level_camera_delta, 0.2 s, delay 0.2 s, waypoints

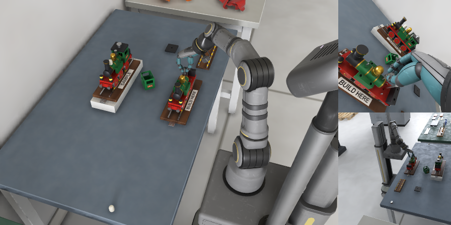R 55 900 1061, 0 100 0, -94 0 34, 4, tips 13 31 104, 20 47 105, 6 48 105. Base. Camera 1061, -1 74 68, 100 1 0

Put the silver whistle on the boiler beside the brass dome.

R500505500502500500496t501510497i499497499m499496498 B500500500
